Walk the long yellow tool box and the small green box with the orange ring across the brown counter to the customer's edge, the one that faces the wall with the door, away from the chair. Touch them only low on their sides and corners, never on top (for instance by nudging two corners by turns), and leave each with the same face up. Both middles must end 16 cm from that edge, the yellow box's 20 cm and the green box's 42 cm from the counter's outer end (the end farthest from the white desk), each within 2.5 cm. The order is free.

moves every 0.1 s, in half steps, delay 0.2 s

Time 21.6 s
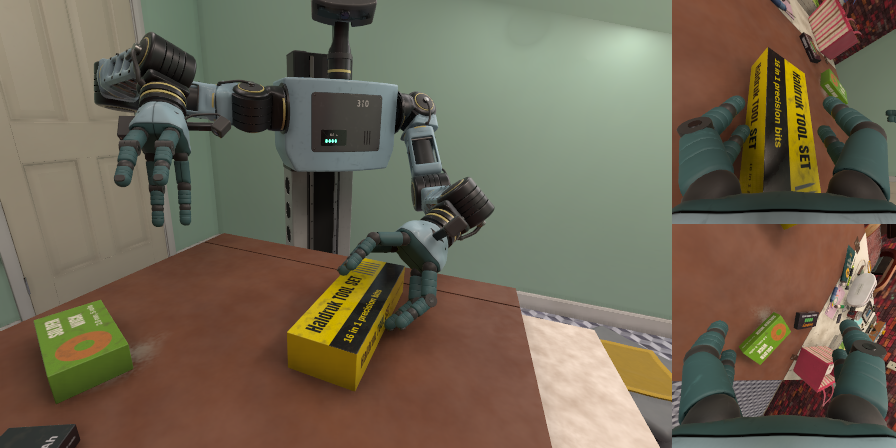C519 R443528354515579441520439423112t519434631i519566631m481566631r481434631e382489442 L513557349429543444433433533081t519548631i519451631m481451631r481549631e561545455

L436498526504508497500e495494493
L438498524504508499500e499494494
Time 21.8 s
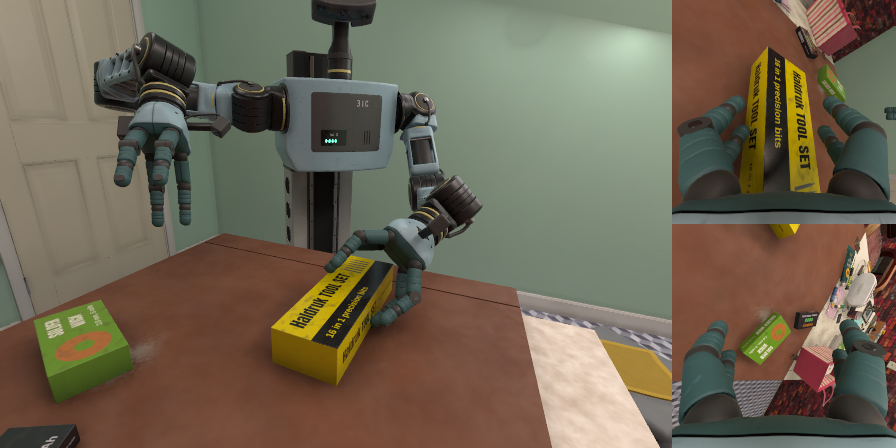C519 R443528354515579441520439423112t519434631i519566631m481566631r481434631e382489442 L509557350429544445433433534081t519548631i519451631m481451631r481549631e559546456

L447498523
L459498519502504500500
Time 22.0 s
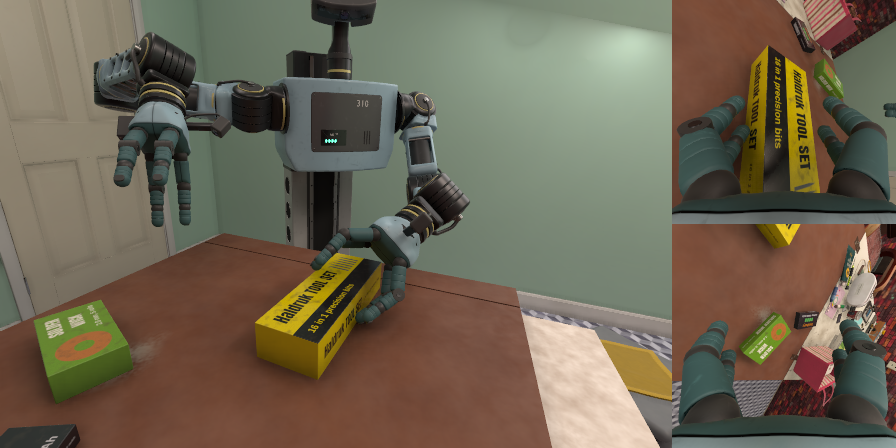C519 R443528354515579441520439423112t519434631i519566631m481566631r481434631e382489442 L502557353428546448433434534081t519548631i519451631m481451631r481549631e558546455

L474498513
L485498508
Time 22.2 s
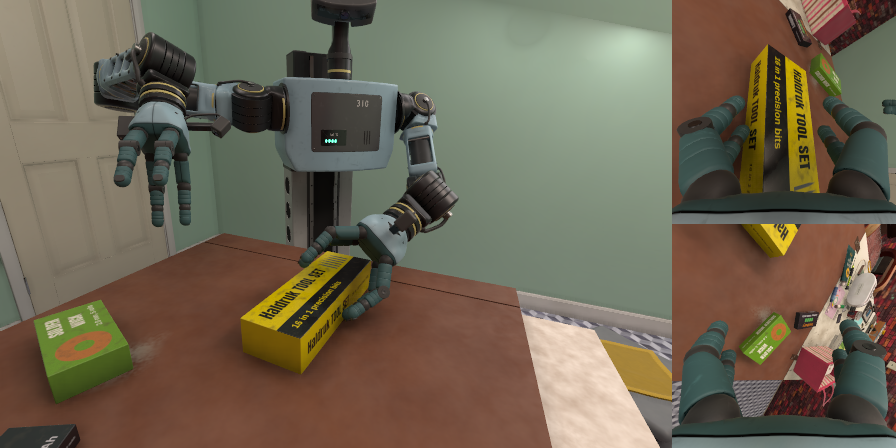C519 R443528354515579441520439423112t519434631i519566631m481566631r481434631e382489442 L498557354427546449434434535081t519548631i519451631m481451631r481549631e558545455

Lm500502500
hold
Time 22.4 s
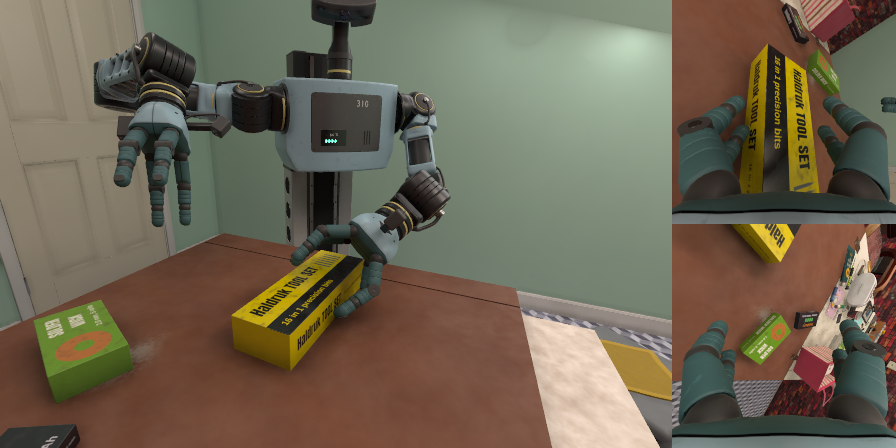C519 R443528354515579441520439423112t519434631i519566631m481566631r481434631e382489442 L495557355427547450434434535081t519548631i519451631m481451631r481549631e557546455

hold
hold
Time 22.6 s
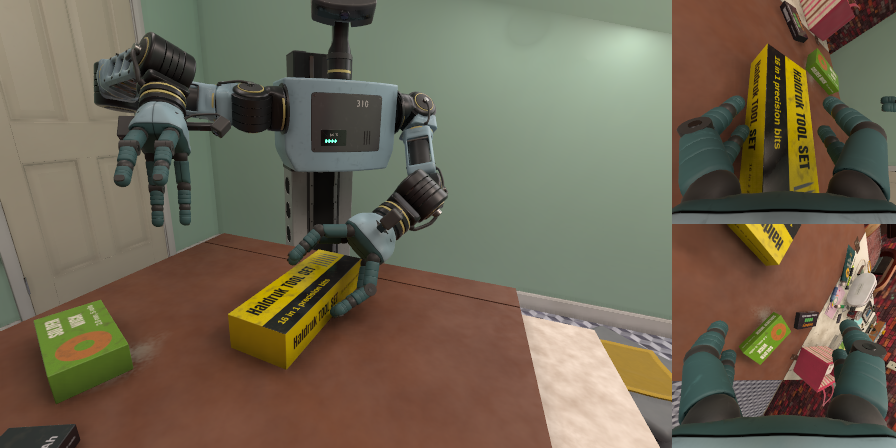C519 R443528354515579441520439423112t519434631i519566631m481566631r481434631e382489442 L494557356427547450434434535081t519548631i519451631m481451631r481549631e557546455

hold
L495498505500502500500
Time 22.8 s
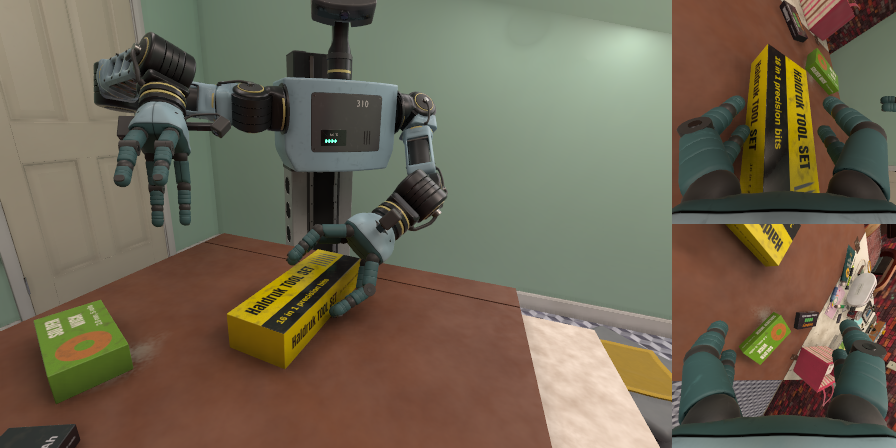C519 R443528354515579441520439423112t519434631i519566631m481566631r481434631e382489442 L494557356427547450434433535081t519548631i519451631m481452631r481549631e557546455

L489498509m500501500
L474498513500504500500m500499500e501496496
L459498519500504500500e502494496
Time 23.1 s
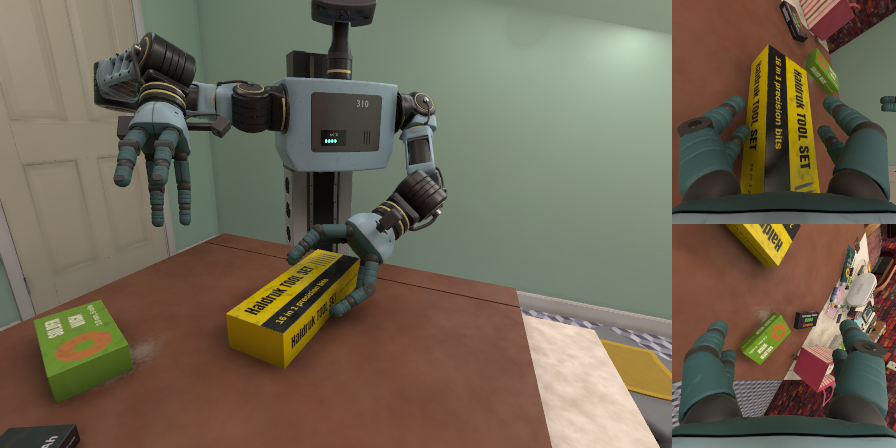C519 R443528354515579441520439423112t519434631i519566631m481566631r481434631e382489442 L494557356427547451434433535081t519548631i519451631m481452631r481549631e557546455

L447498523500506500500m500501500e497494496
L440498529500506500500e488498498
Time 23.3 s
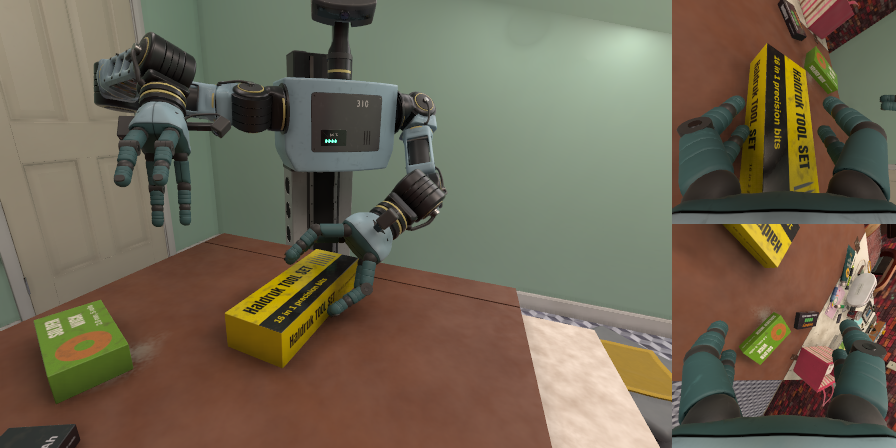C519 R443528354515579441520439423112t519434631i519566631m481566631r481434631e382489442 L493557356426547451434433535081t519548631i519451631m481451631r481549631e556546455

L436498530500506500500e488498498
L435498532500506502500m500502501e491496495
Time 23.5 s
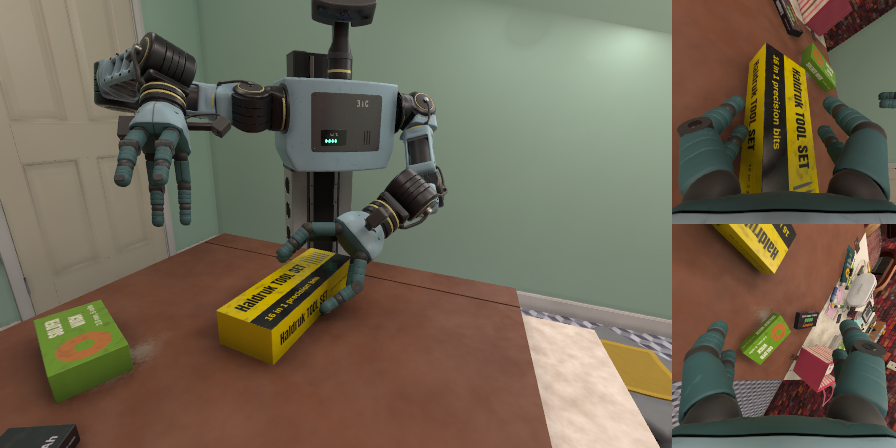C519 R443528354515579441520439423112t519434631i519566631m481566631r481434631e382489442 L490557357426547452434434536081t519548631i519451631m481450631r481549631e557545455

L438498530500506502500m500503501e491494495
L444498529500508500500e495492493
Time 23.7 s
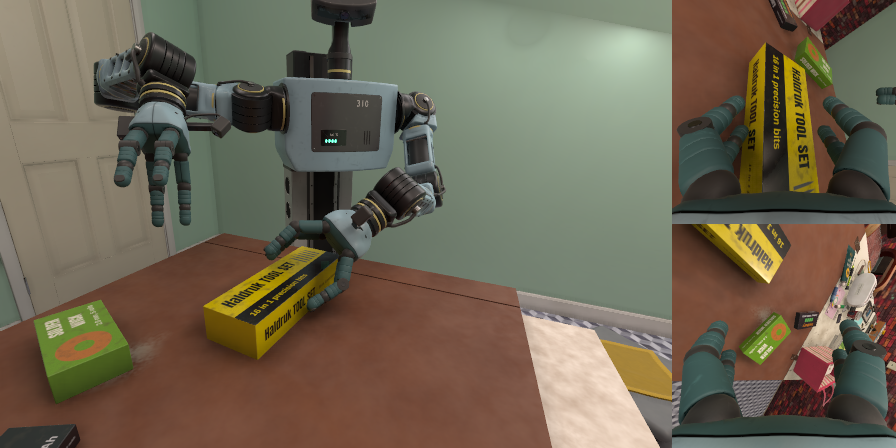C519 R443528354515579441520439423112t519434631i519566631m481566631r481434631e382489442 L485557359425547453435434537081t519548631i519451631m481450631r481549631e556545455

L455498524e497490492
L467500518e501490492
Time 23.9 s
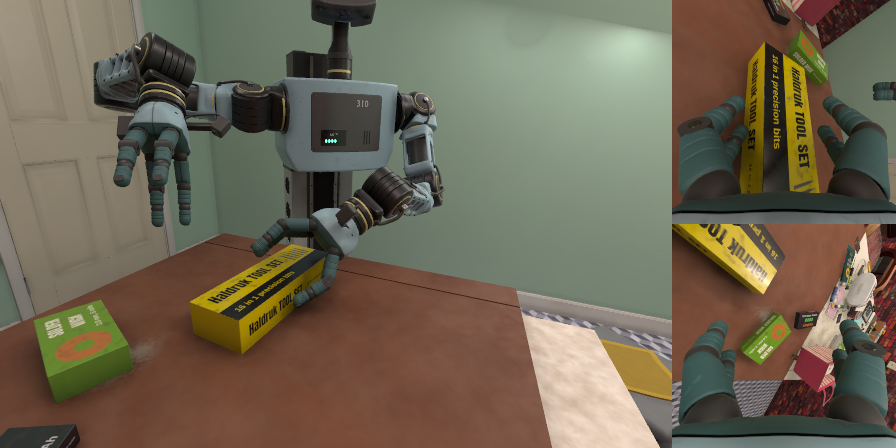C519 R443528354515579441520439423112t519434631i519566631m481566631r481434631e382489442 L479557362424547454436434538081t519548631i519451631m481450631r481549631e555545455

L482500512e503492494
L493498507500502502500m500503500
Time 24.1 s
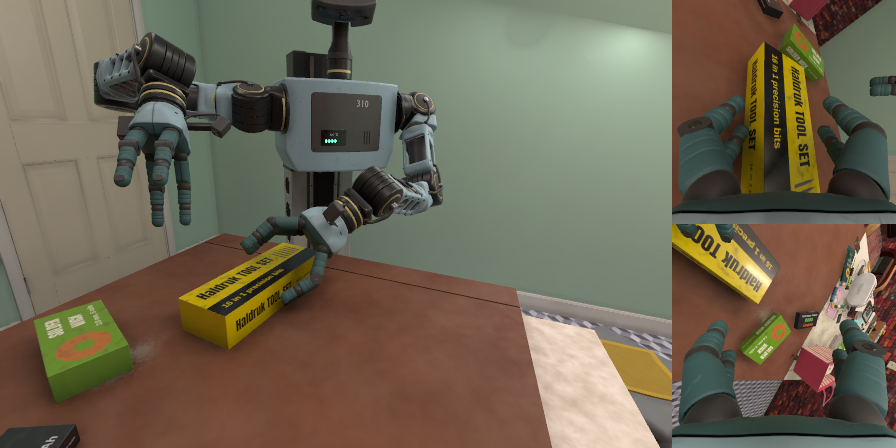C519 R443528354515579441520439423112t519434631i519566631m481566631r481434631e382489442 L475557364424547456436434540081t519548631i519451631m481451631r481549631e555544454

hold
L499498504
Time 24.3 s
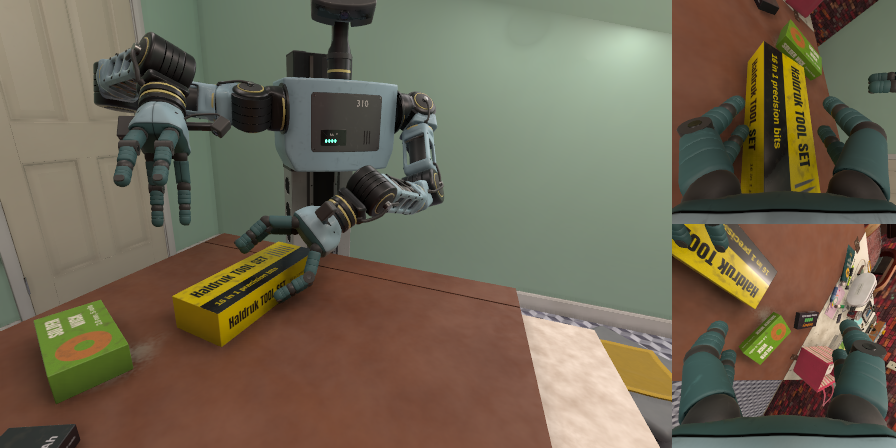C519 R443528354515579441520439423112t519434631i519566631m481566631r481434631e382489442 L473557365424547456436434540081t519548631i519451631m481451631r481549631e555544453

hold
hold
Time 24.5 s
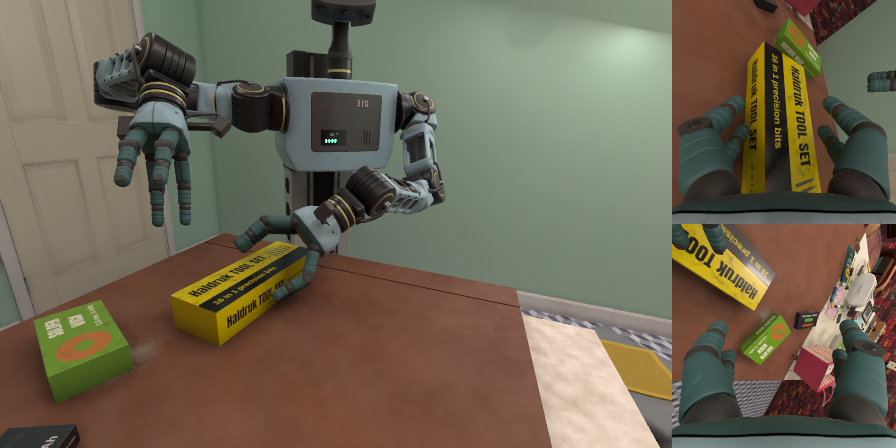C519 R443528354515579441520439423112t519434631i519566631m481566631r481434631e382489442 L473557365423547457437434540081t519548631i519451631m481451631r481549631e555543453

Le509492493
Le529480481
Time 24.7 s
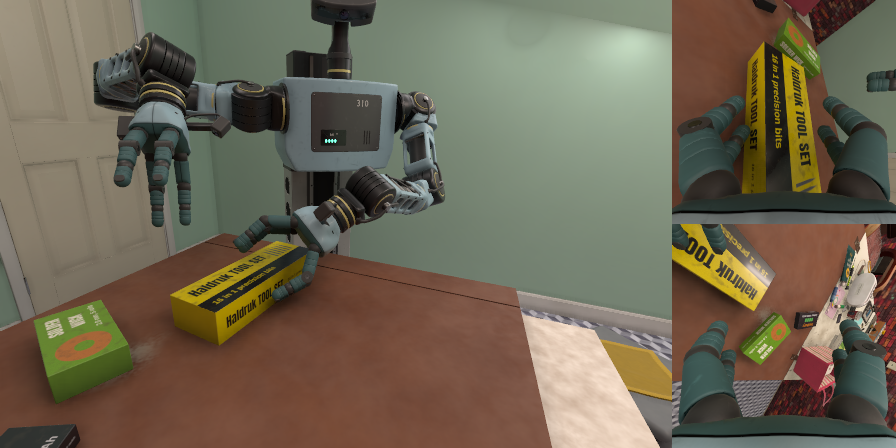C519 R443528354515579441520439423112t519434631i519566631m481566631r481434631e382489442 L473557365423547457437434540081t519548631i519451631m481452631r481549631e555543453

Lm500501500e544464469
Lm500499500e553452464
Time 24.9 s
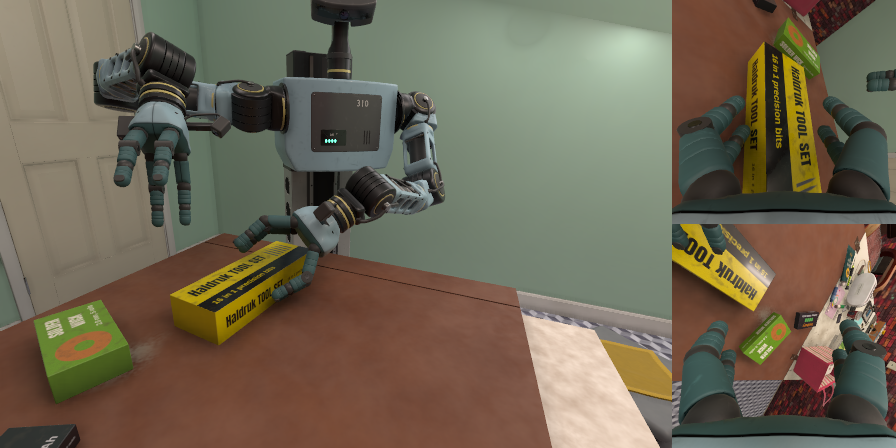C519 R443528354515579441520439423112t519434631i519566631m481566631r481434631e382489442 L473557365423547457437434540081t519548631i519451631m481452631r481549631e556543453

L502500502e549448464
L497500506e532460474
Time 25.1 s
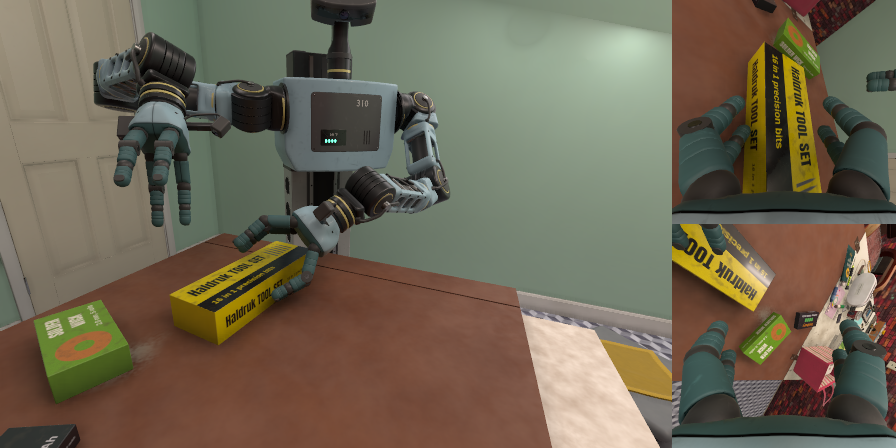C519 R443528354515579441520439423112t519434631i519566631m481566631r481434631e382489442 L472557365423546457437434540081t519548631i519451631m481452631r481549631e559541452

L489500509
L474498517
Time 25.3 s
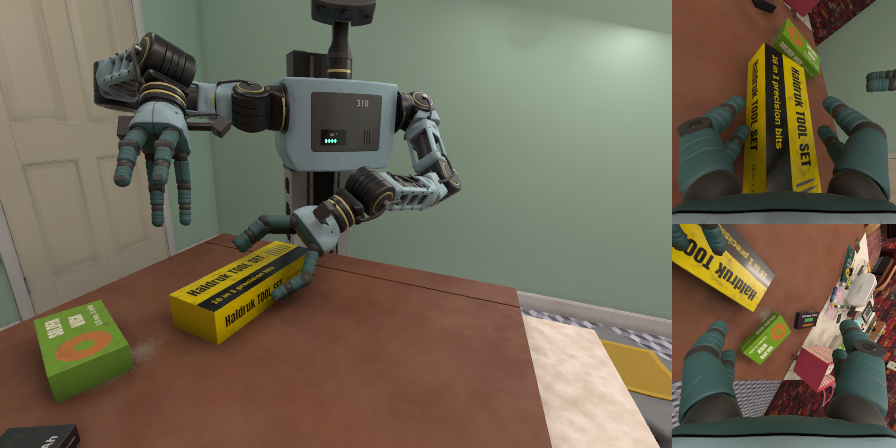C519 R443528354515579441520439423112t519434631i519566631m481566631r481434631e382489442 L472557365423546456437434541081t519548631i519451631m481452631r481549631e563537449

L459498523500498500500
L446498529
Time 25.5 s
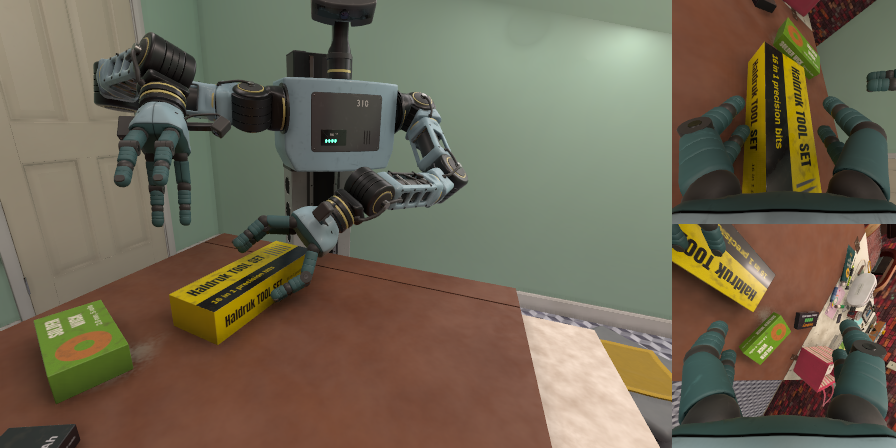C519 R443528354515579441520439423112t519434631i519566631m481566631r481434631e382489442 L472557365423547456437434540081t519548631i519451631m481451631r481549631e565535447

L439498533502494498500
L439498539502492498500
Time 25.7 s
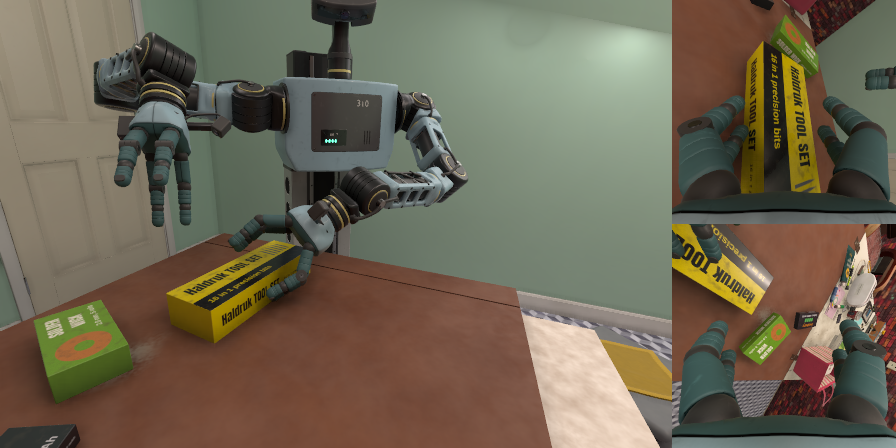C519 R443528354515579441520439423112t519434631i519566631m481566631r481434631e382489442 L469557367423547456437434540081t519548631i519451631m481450631r481549631e564535447

L440498543502486498500m500502500
L446500546502482500500
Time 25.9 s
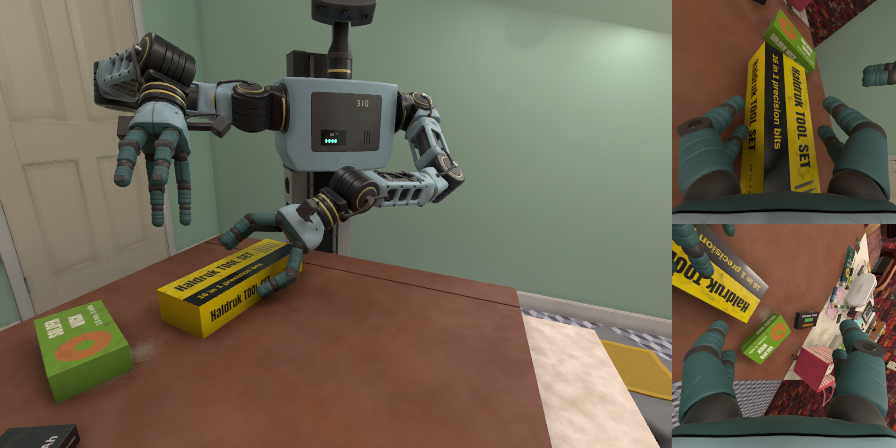C519 R443528354515579441520439423112t519434631i519566631m481566631r481434631e382489442 L465557369424547456436434539081t519548631i519451631m481450631r481549631e562535447

L452498544500478500500
L463498538500480502500
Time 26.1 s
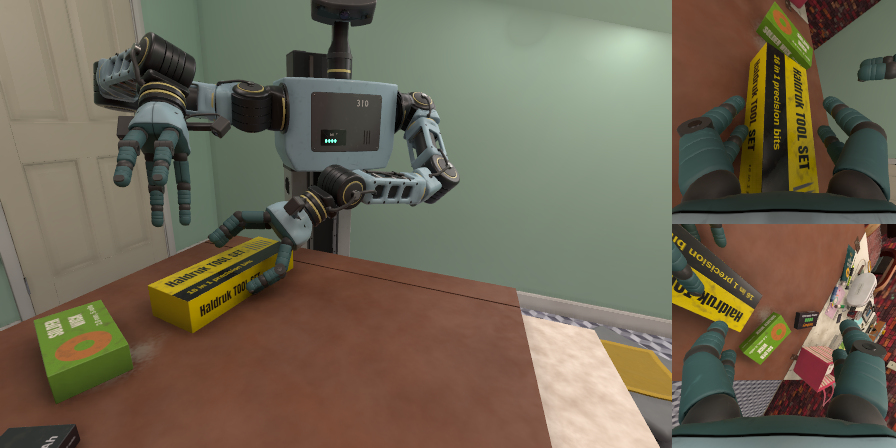C519 R443528354515579441520439423112t519434631i519566631m481566631r481434631e382489442 L460557372425548454435434537081t519548631i519451631m481450631r481549631e559536447

L474496527500486502500m500502501
hold
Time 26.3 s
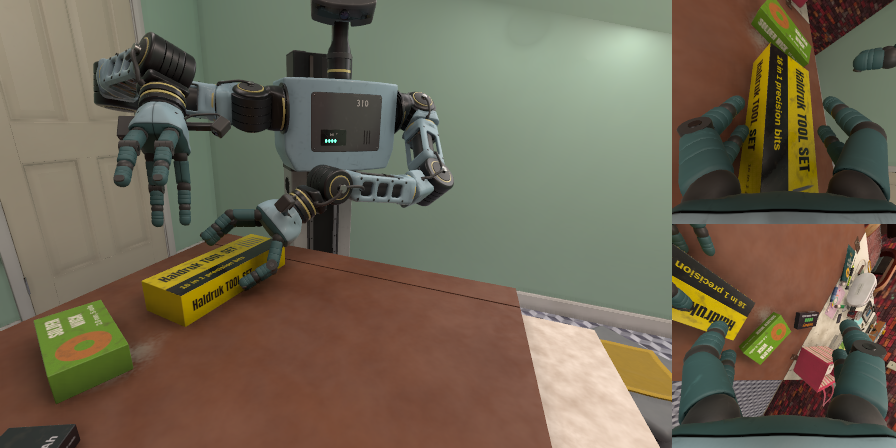C519 R443528354515579441520439423112t519434631i519566631m481566631r481434631e382489442 L456558375428548450433434533081t519548631i519451631m481451631r481549631e556538449

L495496509500496500500
Lm500503500
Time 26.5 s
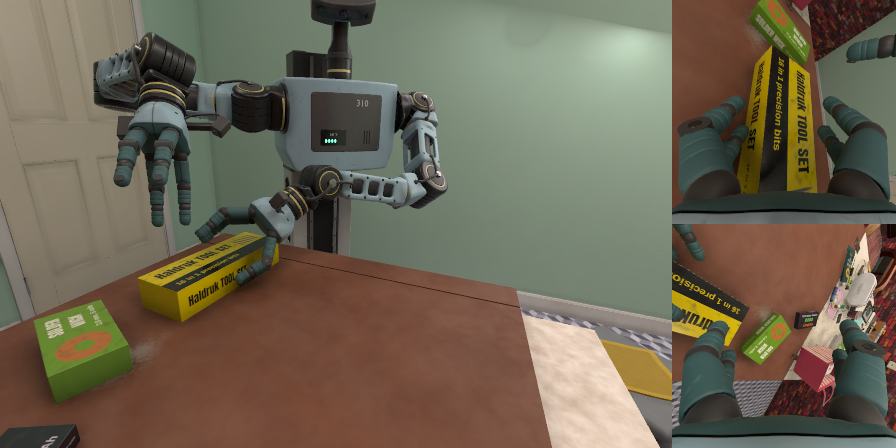C519 R443528354515579441520439423112t519434631i519566631m481566631r481434631e382489442 L454558377430548447431434530081t519548631i519451631m481450631r481549631e554541451

Lm500503500
hold
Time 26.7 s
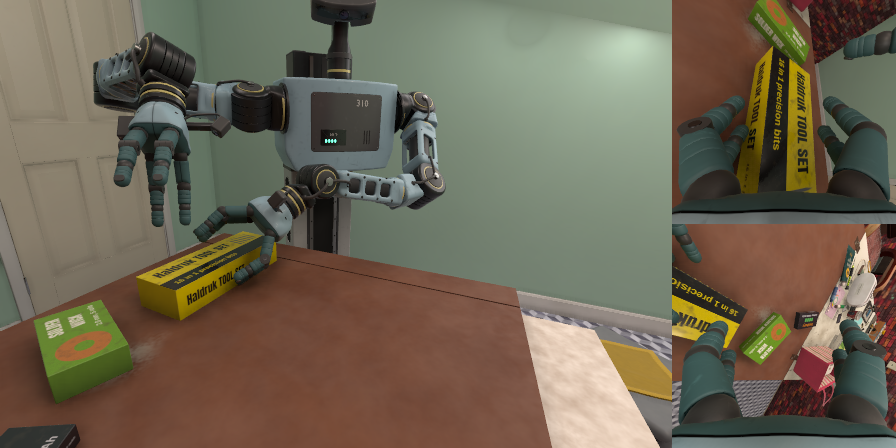C519 R443528354515579441520439423112t519434631i519566631m481566631r481434631e382489442 L453557378431548446431434529081t519548631i519451631m481450631r481549631e553541452

hold
hold
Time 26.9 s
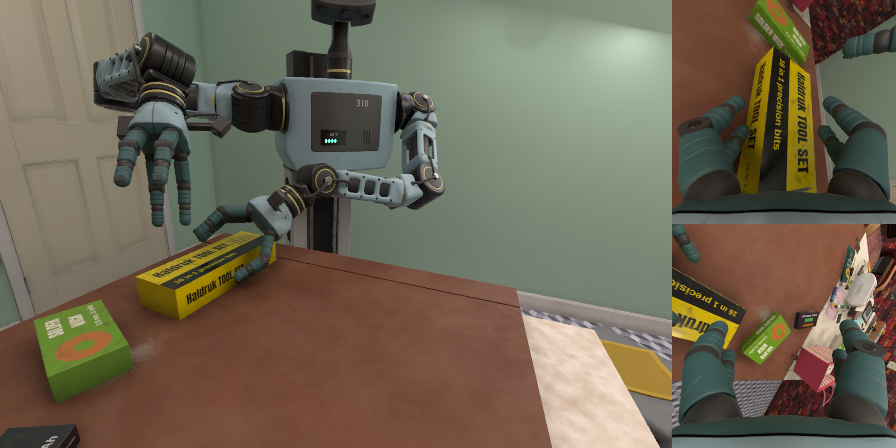C519 R443528354515579441520439423112t519434631i519566631m481566631r481434631e382489442 L453557378431548446431434529081t519548631i519451631m481451631r481549631e553541452

L506498499t500508500i500492500m500494500r500508500
L512494498t500517500i500482500m500481500r500518500
L523480493i500484500r500516500
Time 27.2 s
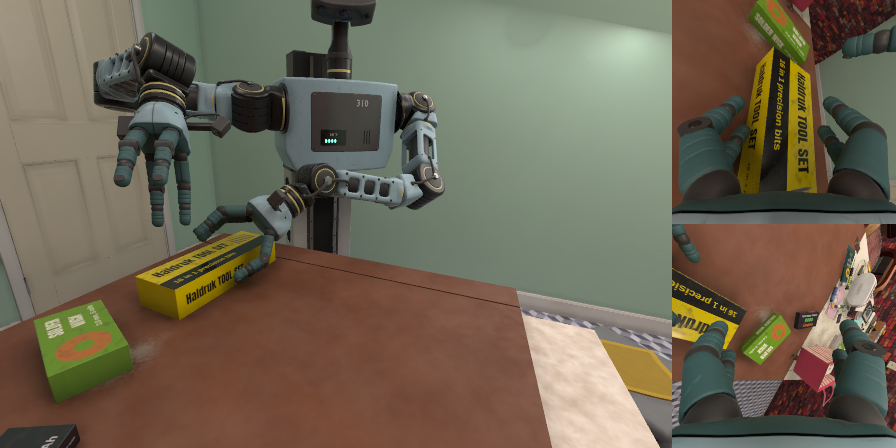C519 R443528354515579441520439423112t519434631i519566631m481566631r481434631e382489442 L453557378431548446431434529081t519548631i519451631m481452631r481549631e553541452

L530464490t500509499m500488499
L532440488m500490497
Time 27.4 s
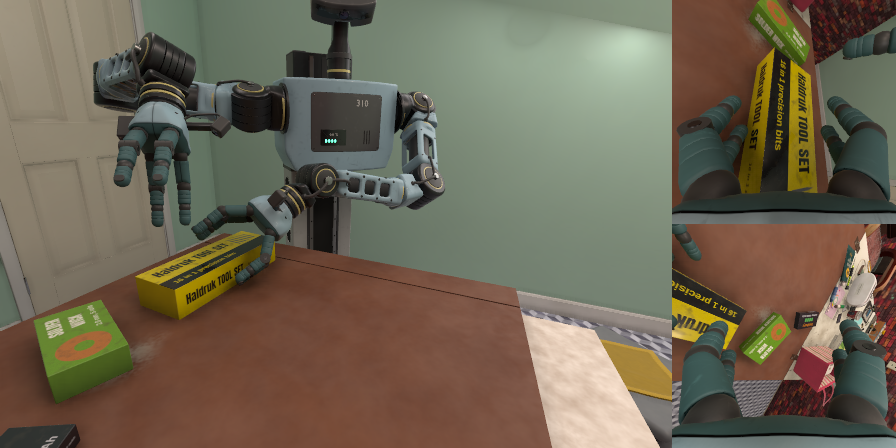C519 R443528354515579441520439423112t519434631i519566631m481566631r481434631e382489442 L453557378431548446431434529097t519557632i519444632m481446632r481556632e554541452

L527416493m500497499
L530394506
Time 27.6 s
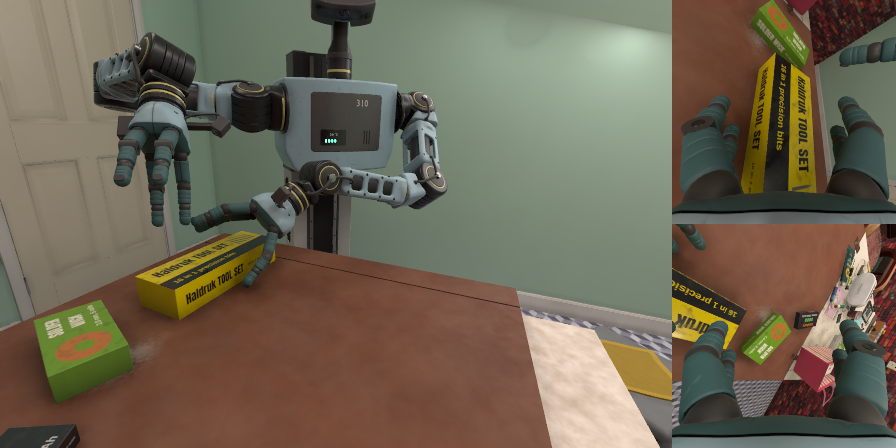C519 R443528354515579441520439423112t519434631i519566631m481566631r481434631e382489442 L455555377431548446431434529112t519565631i519435631m481436632r481565631e555541451

L532384520m500501500e525470477
L536384531e531472480
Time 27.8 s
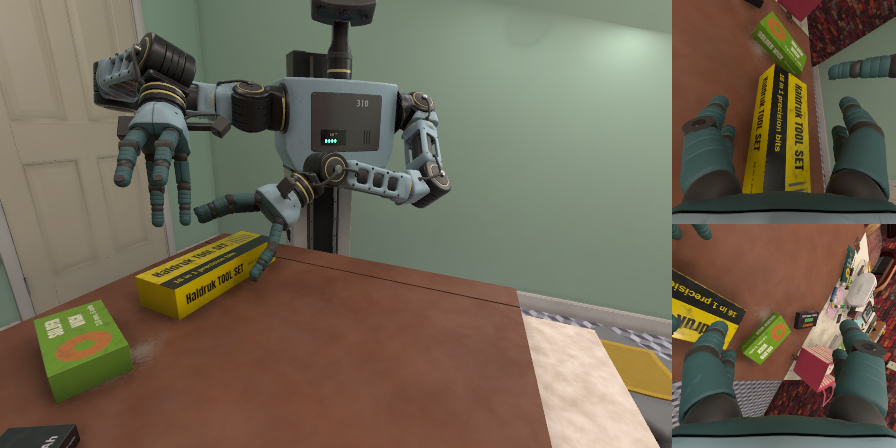C519 R443528354515579441520439423112t519434631i519566631m481566631r481434631e382489442 L458550376431548446431434529112t519566631i519434631m481433631r481566631e557539450

L540394537e533472482
L534416535
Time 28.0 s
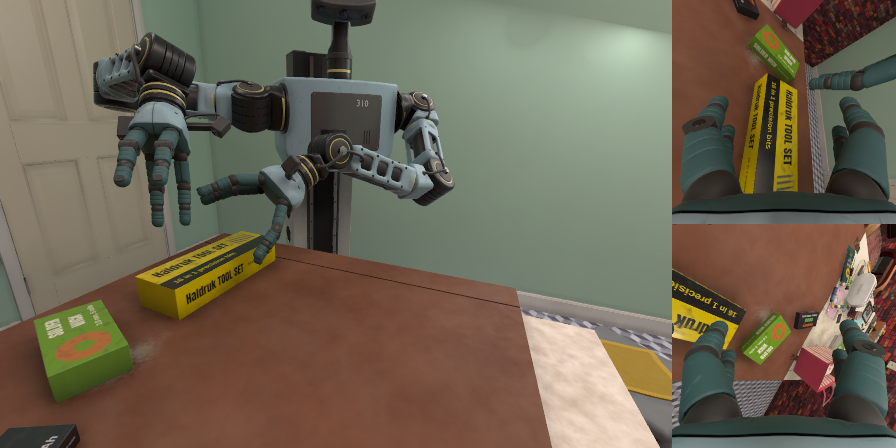C519 R443528354515579441520439423112t519434631i519566631m481566631r481434631e382489442 L460541377431548446431434529112t519566631i519434631m481433631r481566631e558537448

L525440527
L516464518
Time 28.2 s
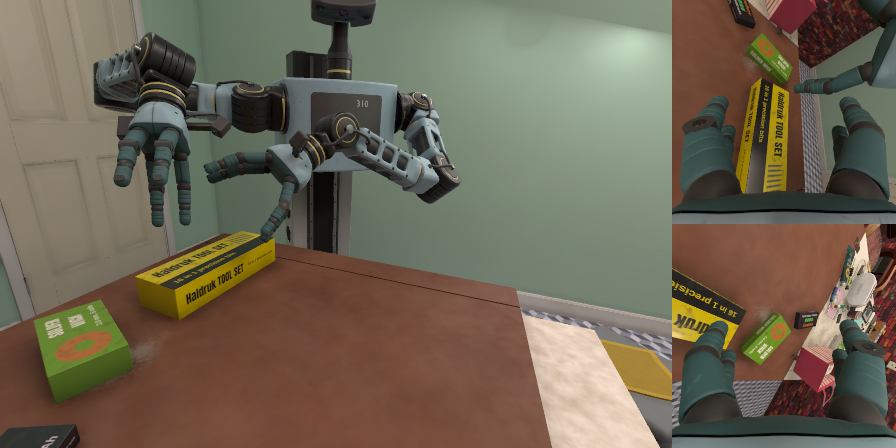C519 R443528354515579441520439423112t519434631i519566631m481566631r481434631e382489442 L463533379431548445431434529112t519566631i519434631m481434631r481566631e561535447

hold
hold
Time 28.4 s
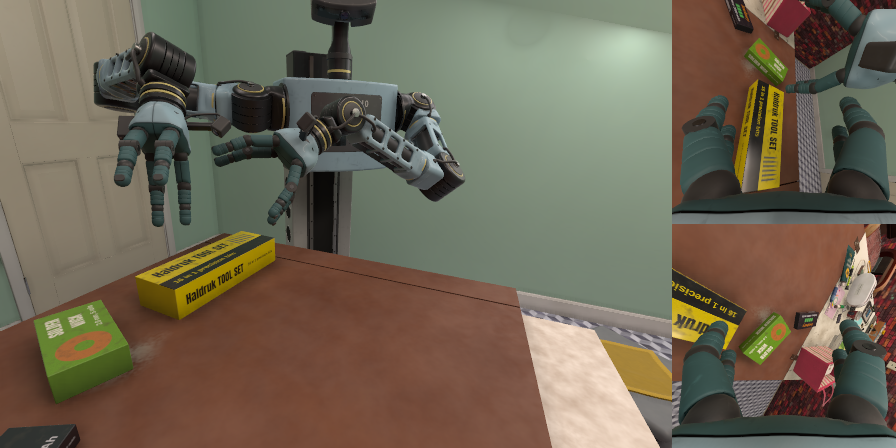C519 R443528354515579441520439423112t519434631i519566631m481566631r481434631e382489442 L465527382431548445431434529112t519566631i519434631m481434631r481566631e563534446

hold
hold
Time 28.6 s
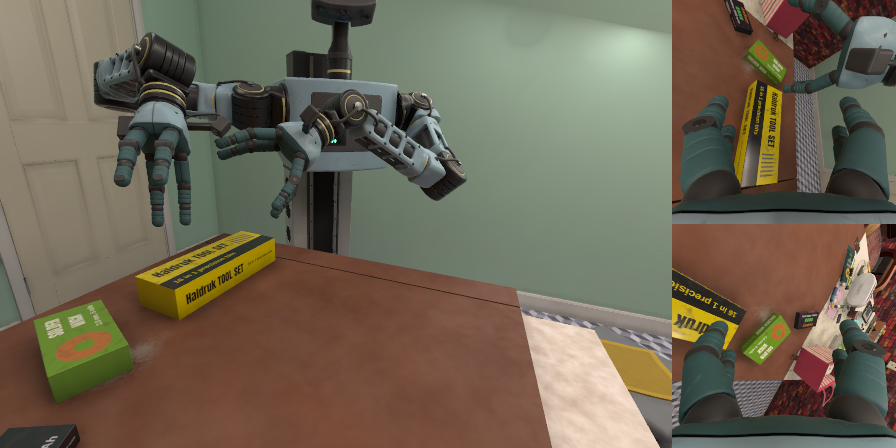C519 R443528354515579441520439423112t519434631i519566631m481566631r481434631e382489442 L466525382431548445431434529112t519566631i519434631m481434631r481566631e563533446

hold
hold
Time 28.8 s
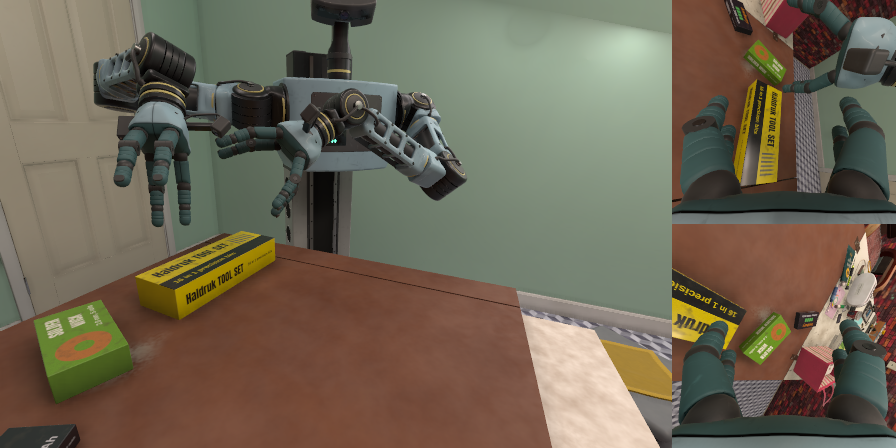C519 R443528354515579441520439423112t519434631i519566631m481566631r481434631e382489442 L466525383431548446431434529112t519566631i519434631m481434631r481566631e563533446

hold
hold
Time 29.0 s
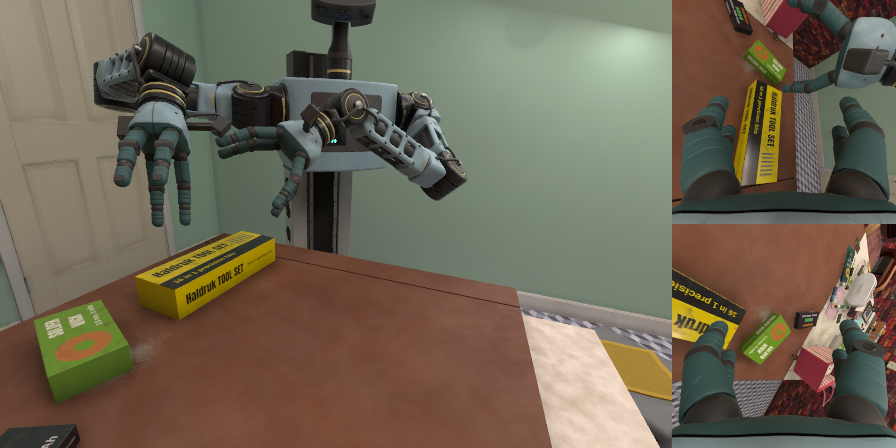C519 R443528354515579441520439423112t519434631i519566631m481566631r481434631e382489442 L466525383431548446431434529112t519566631i519434631m481434631r481566631e563533446

hold
hold
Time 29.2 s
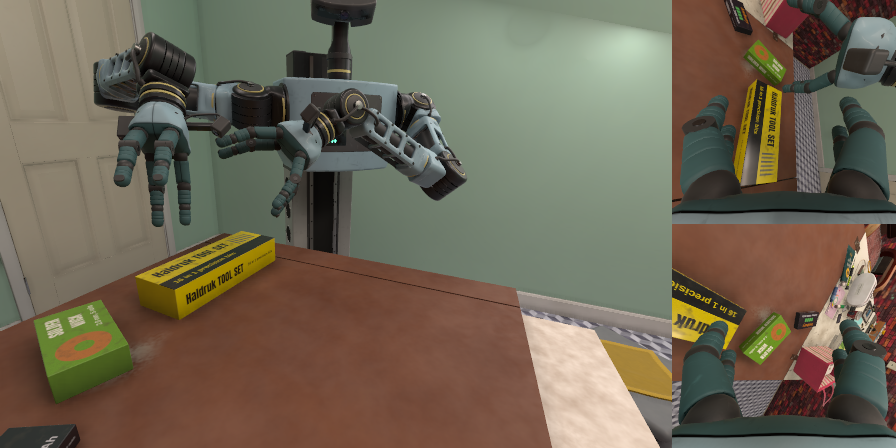C519 R443528354515579441520439423112t519434631i519566631m481566631r481434631e382489442 L466525383431548446431434529112t519566631i519434631m481434631r481566631e563533446

hold
hold
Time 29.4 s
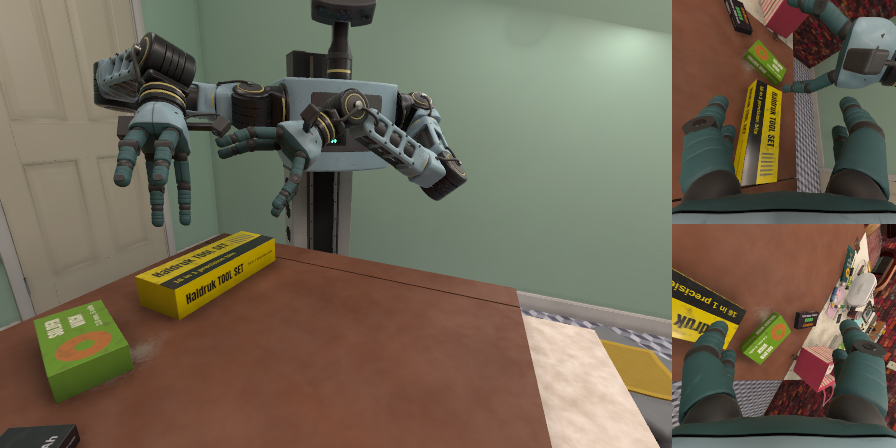C519 R443528354515579441520439423112t519434631i519566631m481566631r481434631e382489442 L466525383431548446431434529112t519566631i519434631m481434631r481566631e563533446

done
